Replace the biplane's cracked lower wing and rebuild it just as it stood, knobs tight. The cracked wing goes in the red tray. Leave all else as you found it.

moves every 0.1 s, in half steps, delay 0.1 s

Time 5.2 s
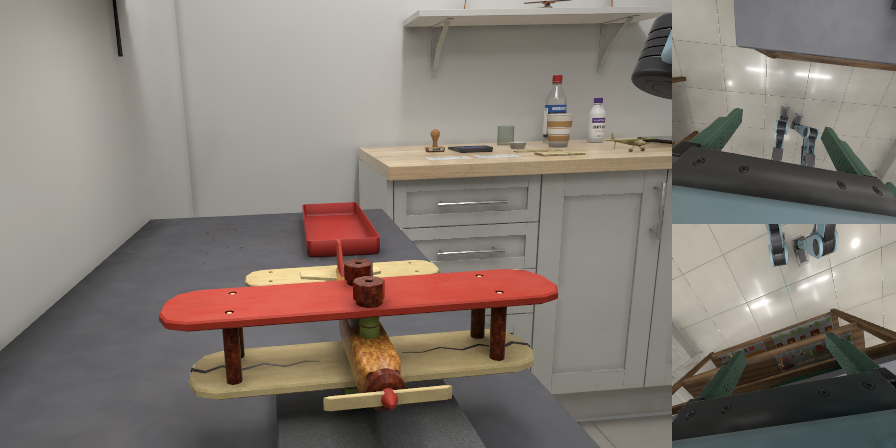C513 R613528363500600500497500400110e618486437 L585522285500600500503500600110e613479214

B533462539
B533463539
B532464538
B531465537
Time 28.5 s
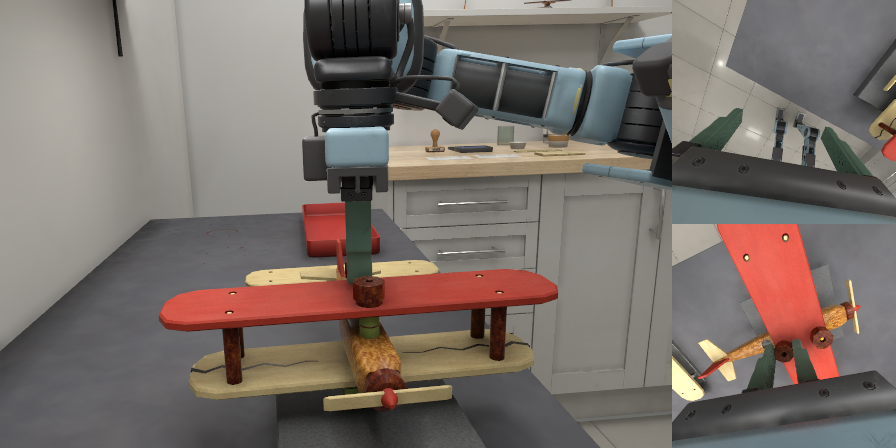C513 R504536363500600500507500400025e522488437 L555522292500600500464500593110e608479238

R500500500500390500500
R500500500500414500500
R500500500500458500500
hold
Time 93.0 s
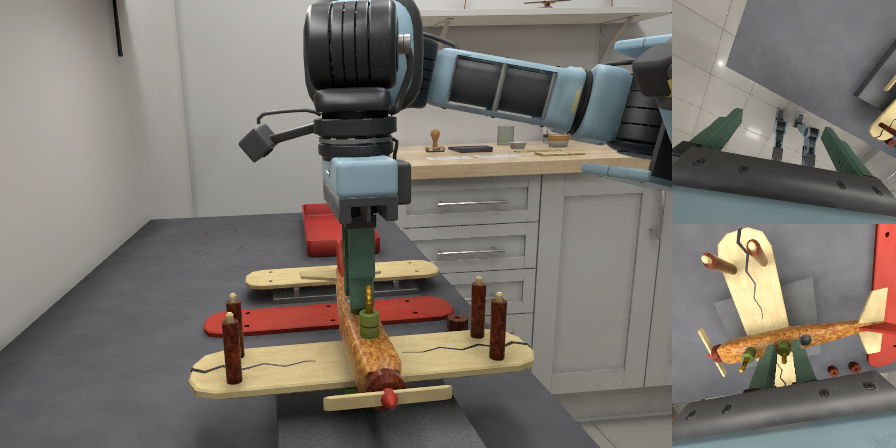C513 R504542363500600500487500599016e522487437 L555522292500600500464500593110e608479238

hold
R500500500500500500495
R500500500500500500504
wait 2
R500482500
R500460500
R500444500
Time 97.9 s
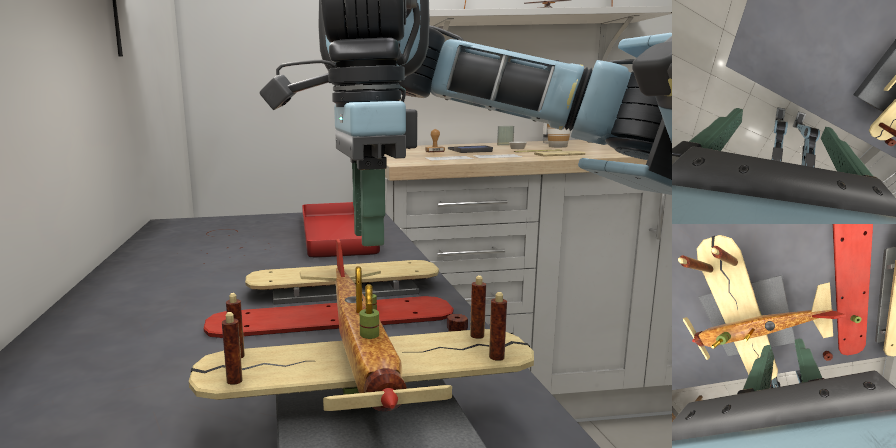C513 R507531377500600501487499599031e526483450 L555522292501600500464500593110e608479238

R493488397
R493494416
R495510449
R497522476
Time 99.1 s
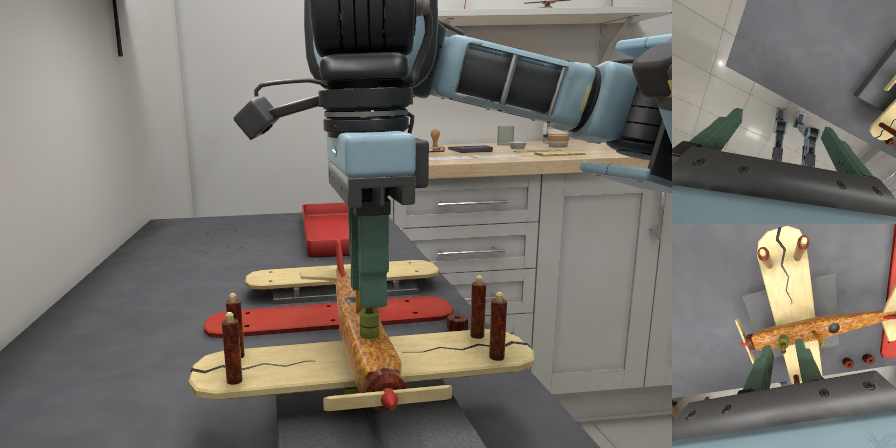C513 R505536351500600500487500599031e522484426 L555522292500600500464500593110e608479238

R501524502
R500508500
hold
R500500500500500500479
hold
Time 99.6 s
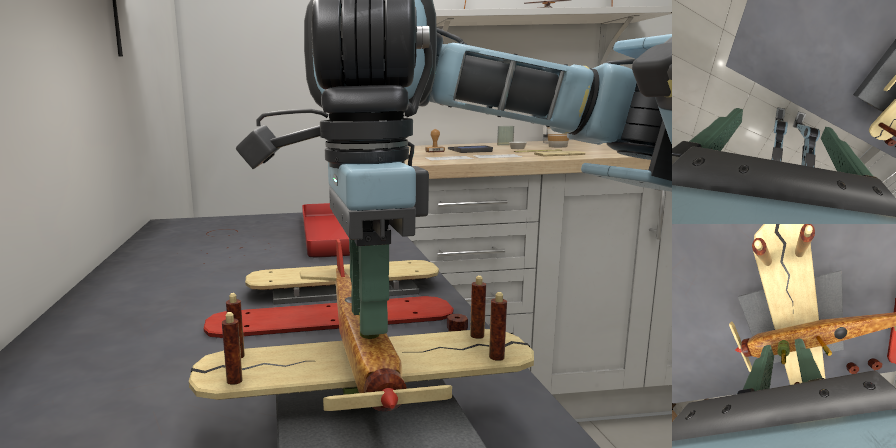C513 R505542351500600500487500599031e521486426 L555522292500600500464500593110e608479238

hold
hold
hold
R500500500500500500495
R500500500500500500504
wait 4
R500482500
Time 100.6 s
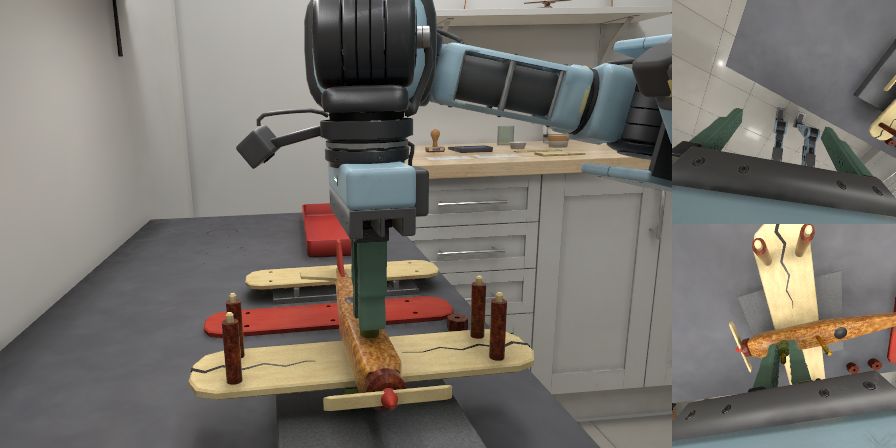C513 R505542351500600500487500599015e521486426 L555522292500600500464500593110e608479238

R500462500
R500446500
R500436500
R500428500
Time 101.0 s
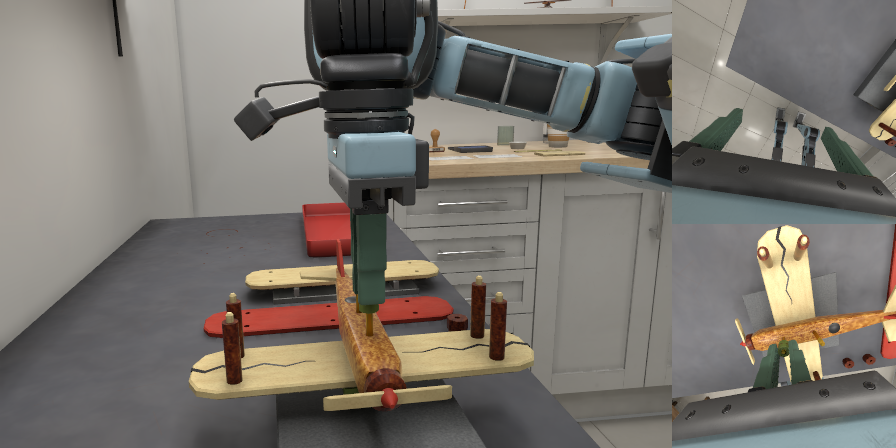C513 R505536351500600500487500599015e522483426 L555522292500600500464500593110e608479238

R498432504
R494458521
R486490542
R475516569
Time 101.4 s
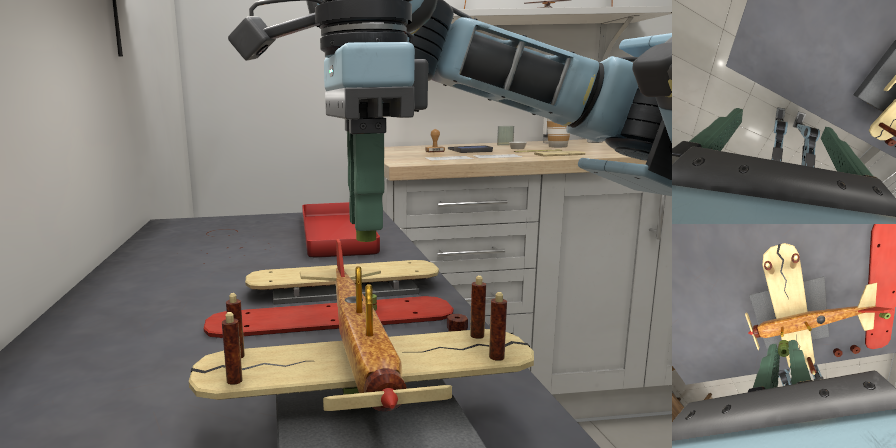C513 R505521353500600500487500599015e523478426 L555522292500600500464500593110e608479238

R468532591e504518581
R465542605
R464544608
R463544609
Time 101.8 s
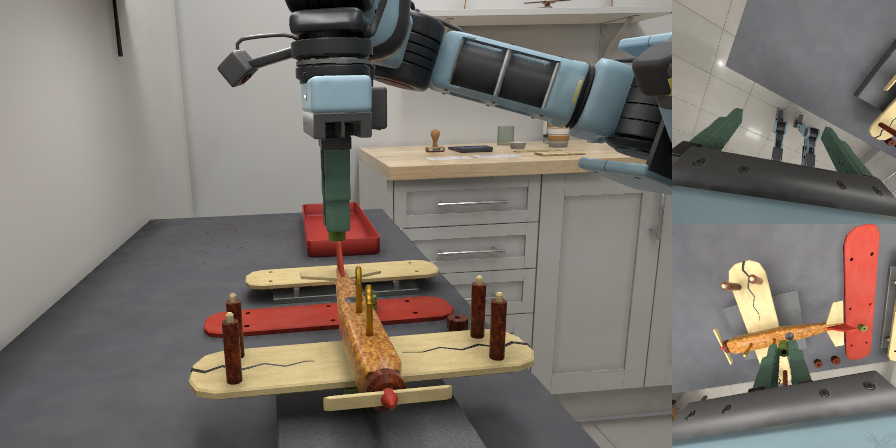C513 R498527372500600500487500599015e524482443 L555522292500600500464500593110e608479238

R461542611
R461544611
R463544609e532524570
R465544605e533520562
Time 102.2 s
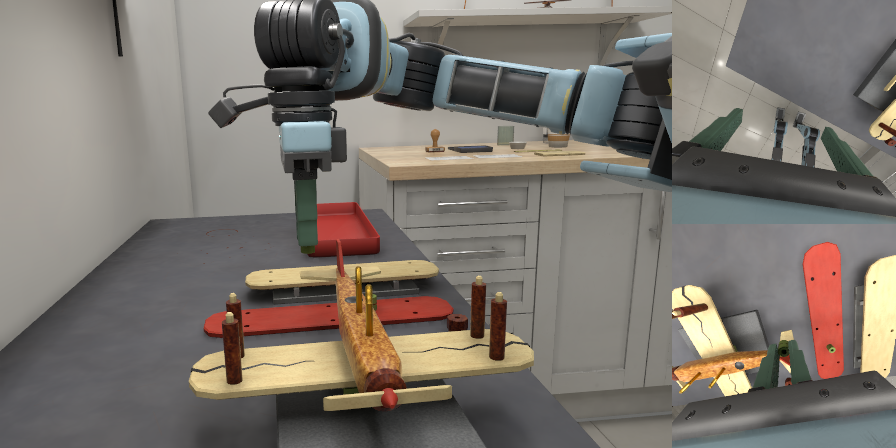C513 R490537396500600500487500599015e529490461 L555522292500600500464500593110e608479238

R468544591
R477560562
R488576532
R496580511
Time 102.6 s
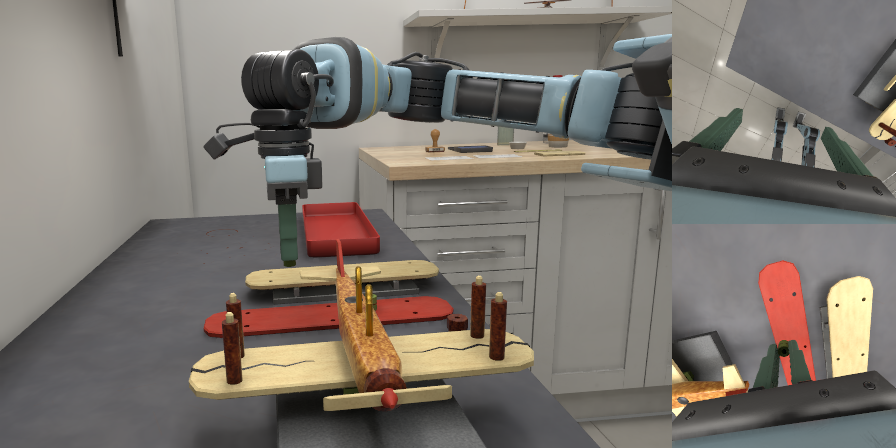C513 R484548415500600500487500599015e535495472 L555522292500600500464500593110e608479238

R500570503
R500550500
R500532500
R500516500
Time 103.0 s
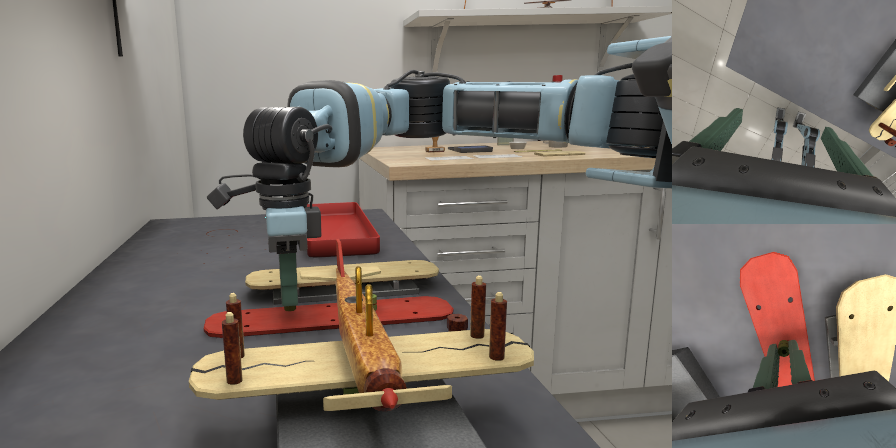C513 R483563417500600500487500599015e535501473 L555522292500600500464500593110e608479238

hold
hold
R500504500500500500513
hold
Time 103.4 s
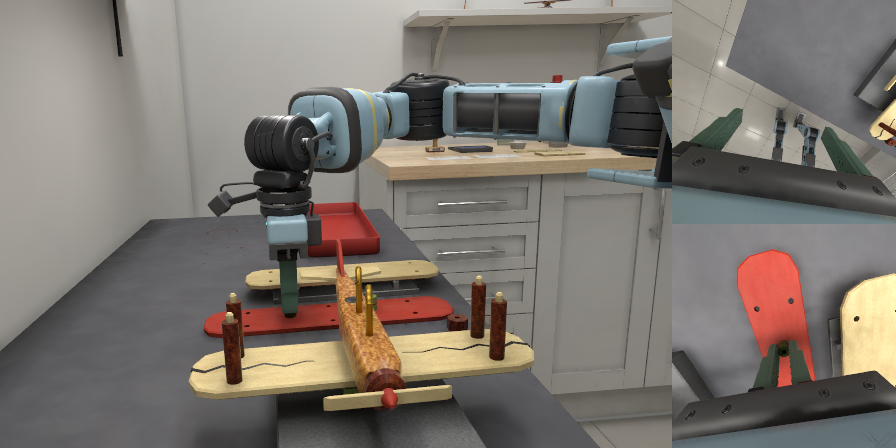C513 R483565417500600500487500599017e535501473 L555522292500600500464500593110e608479238

R499500498
hold
R500496500
R500484500500498500500
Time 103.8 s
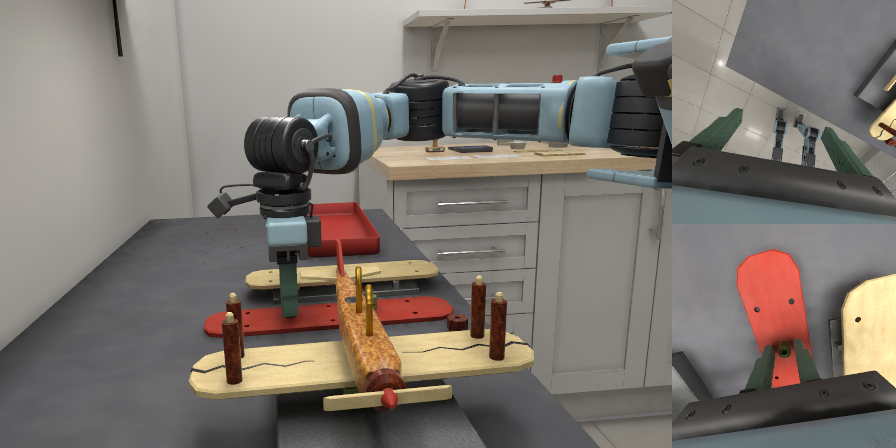C513 R483565417500600500487499599028e535501473 L555522292500600500464500593110e608479238

R500466500500494500500
R499444496500478500500e499474498
R499430487500458500500
R497420463500438500500
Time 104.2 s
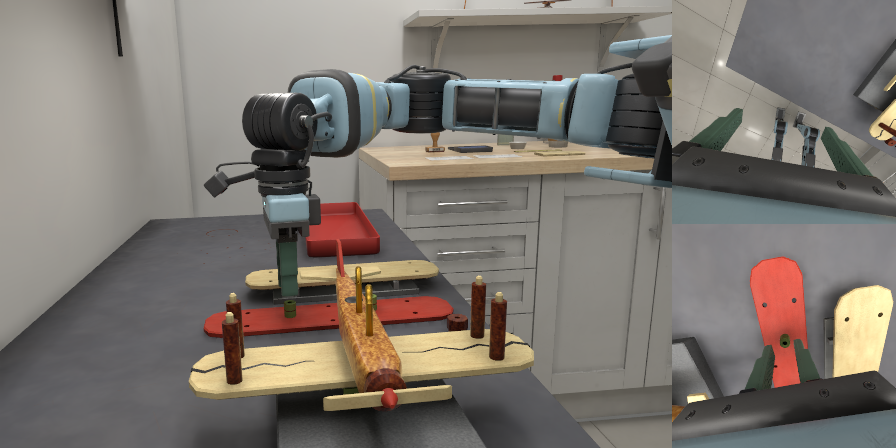C513 R483556416500600500475500597028e535499473 L555522292500600500464500593110e608479238

R493420434500424500497
R489436409500422500500
R487458391502426499500
R487472384502430499500e460476399
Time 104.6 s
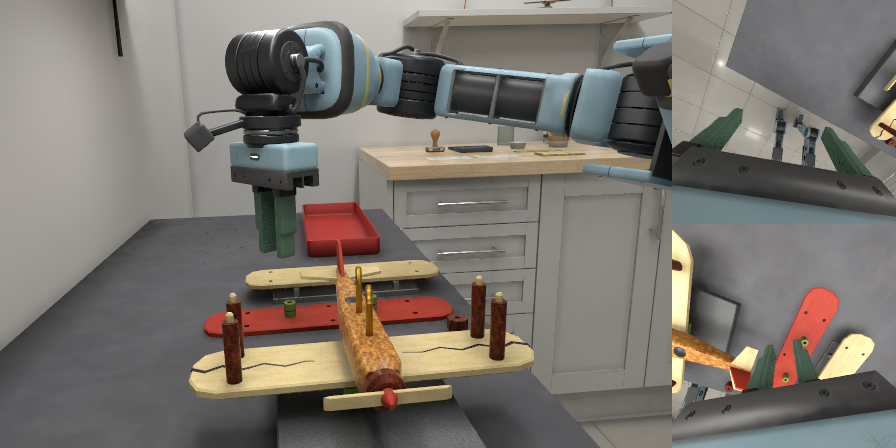C513 R481541400500600500428500569025e530493463 L555522292500600500464500593110e608479238

R487474381500430500500
R487472381498430501500
R488476386498434501500
R490480403500444500500
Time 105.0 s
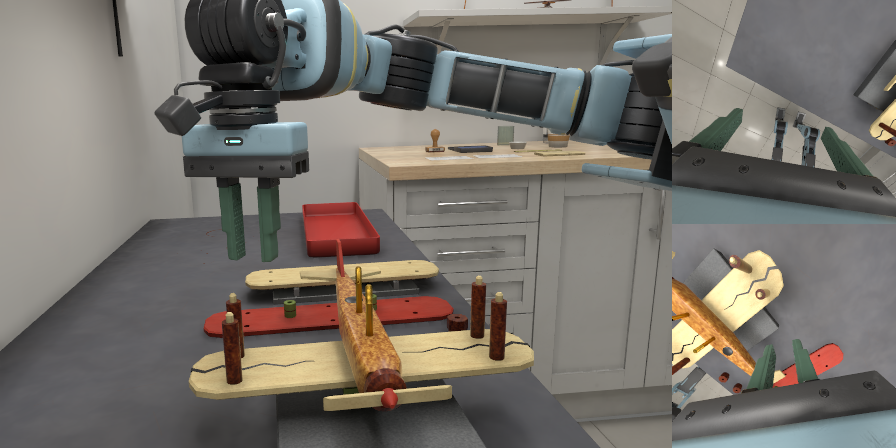C513 R478535374500600500403500523025e522488440 L555522292500600500464500593110e608479238

R491484423500454500500
R493496450498464501500
R495508476500476503500
R496508493
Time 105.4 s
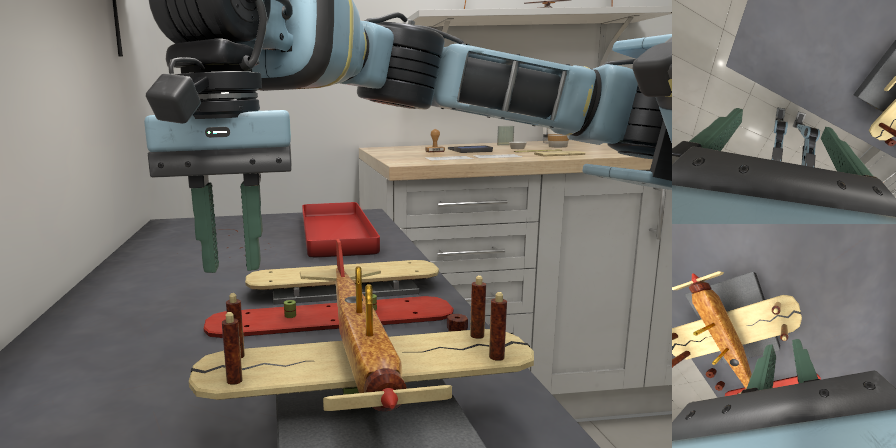C513 R476533360500600500400500491025e521487422 L555522292500600500464500593110e608479238

R499504498500498500500
hold
hold
R503514500
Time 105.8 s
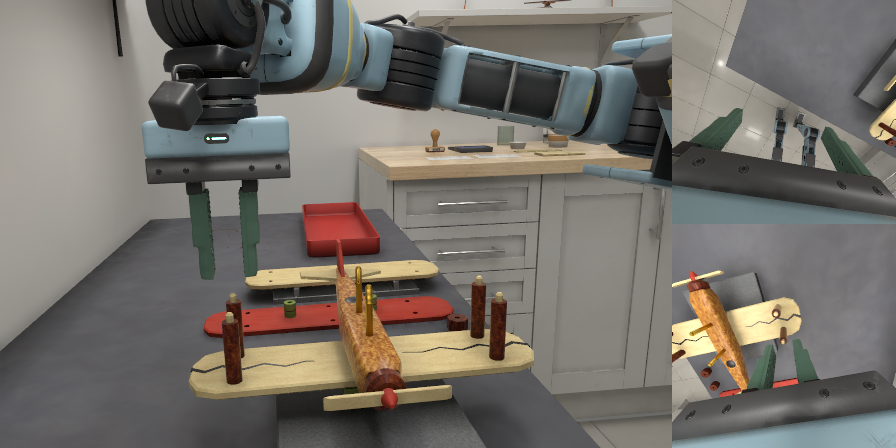C513 R476533359500600500401500488025e521488421 L555522292500600500464500593110e608479238

R503530500
R501542502
R498546501
R498542501
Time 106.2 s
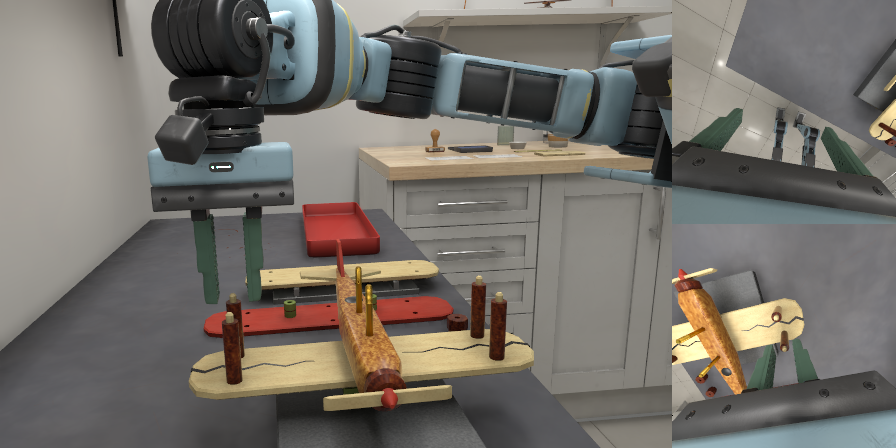C513 R476540359500600500401500488025e520491422 L555522292500600500464500593110e608479238

R500530500
R502516499
hold
hold
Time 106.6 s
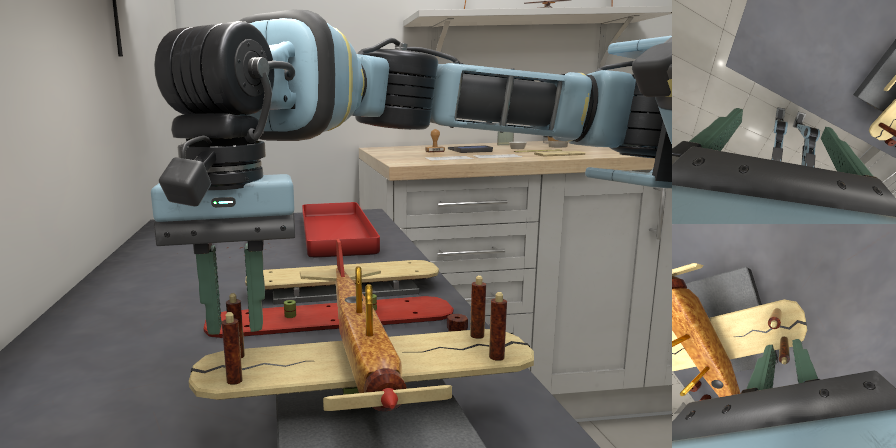C513 R476546359500600500401500488025e520494422 L555522292500600500464500593110e608479238

R500500500499500498485
hold
hold
R500498500500498500497
hold
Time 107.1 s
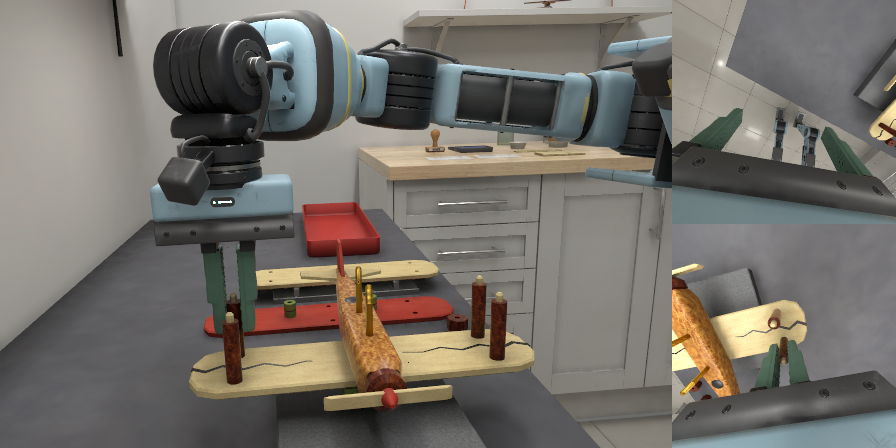C513 R476546359501600500401501488012e519494422 L555522292500600500464500593110e608479238

R500500500500500500497
hold
hold
hold
R500486500
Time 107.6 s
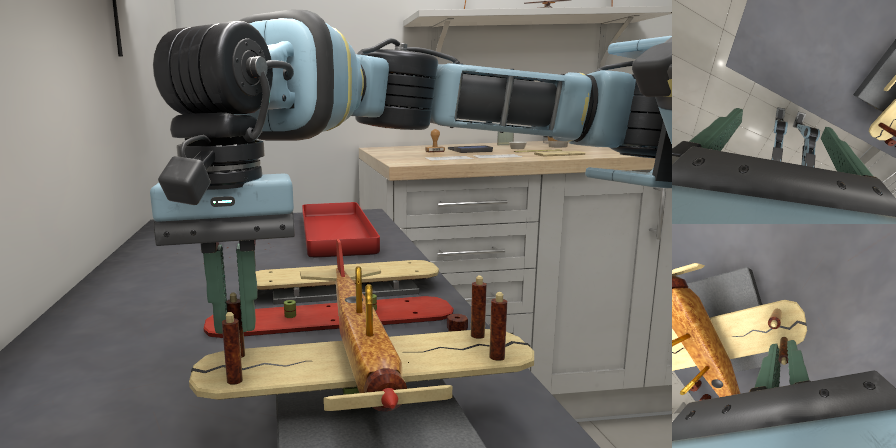C513 R476546359501600500401501488012e519494422 L555522292500600500464500593110e608479238

R500474503
R500480521
R498494547
R495504579e507496571
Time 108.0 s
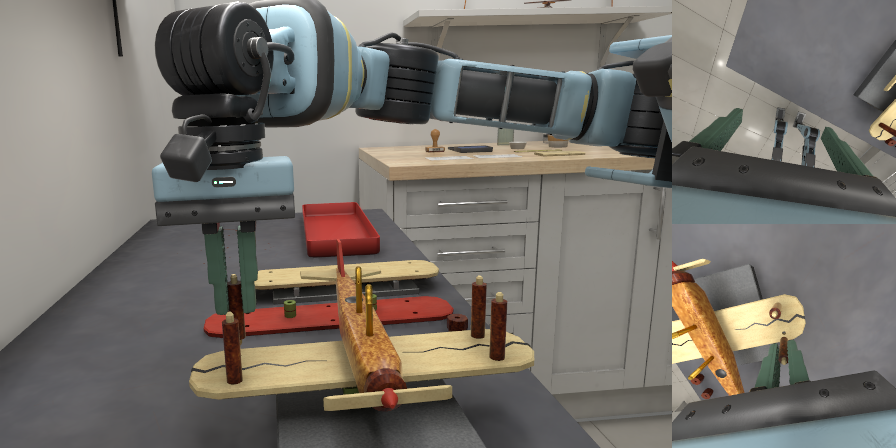C513 R476542362501600500401501488012e520493424 L555522292500600500464500593110e608479238

R496510605
R495514619
R496514623500500500500
R496512623
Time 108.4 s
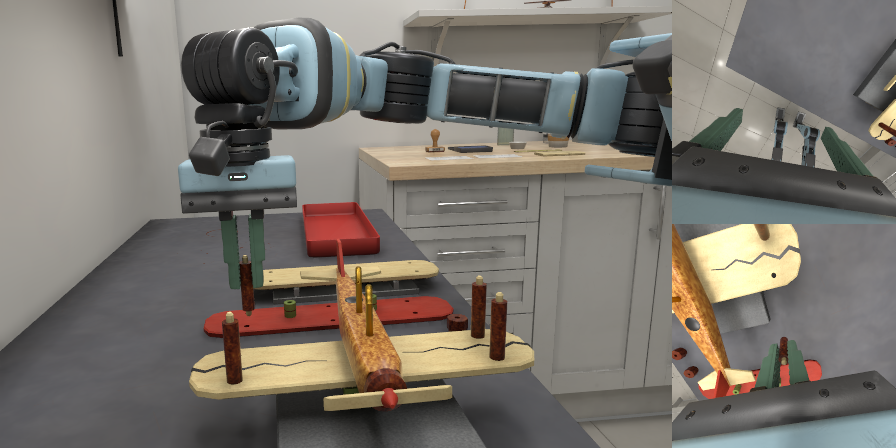C513 R475544382500600500401500488012e522493443 L555522292500600500464500593110e608479238

R494514624
R494514624
R494514624e542506575 Le500502500
R494512624
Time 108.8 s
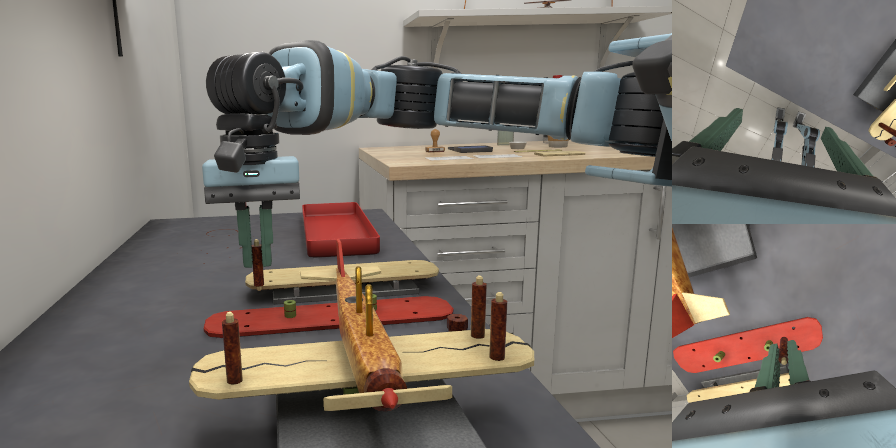C513 R474547413500600500401500488012e529496463 L555522292500600500464500593110e608479238

R495512622
R496512617
R496512607501500502500
R497508579
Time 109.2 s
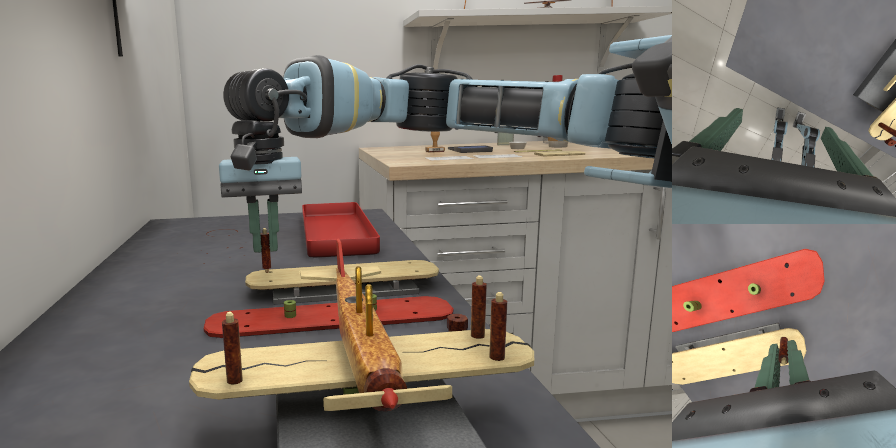C513 R474550437501600500401501488012e538499477 L555522292500600500464500593110e608479238

R498506549
R497502524
R498500507
R500500500
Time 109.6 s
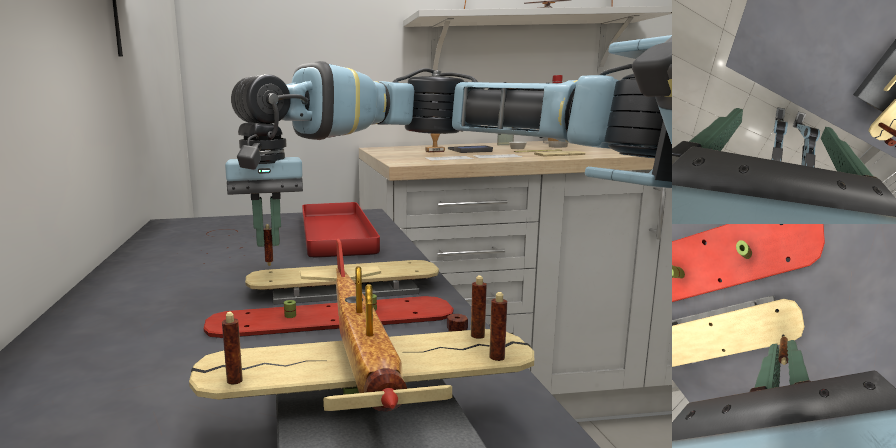C513 R473551449500600500401500488012e542500482 L555522292500600500464500593110e608479238

hold
R500502500
R502510499
R502520499499500498500
R502522499
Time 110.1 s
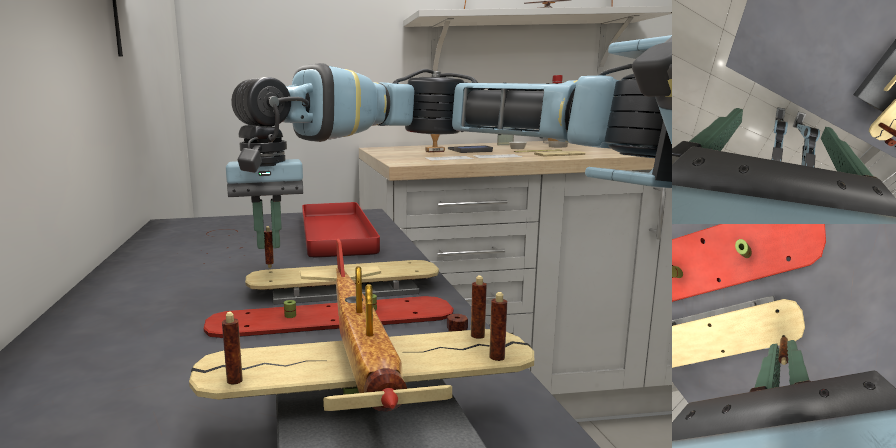C513 R473552449500600500401500488012e543500482 L555522292500600500464500593110e608479238

R500518500
hold
R500502500
hold
